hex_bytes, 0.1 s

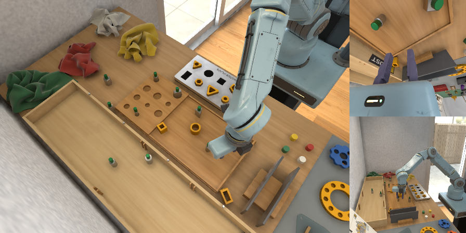R 148 648 260, 2 100 -2, 89 -1 45, 33. Base. Camera 737, -3 87 50, 100 3 0

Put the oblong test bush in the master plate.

7067698117F98048428B7800800800
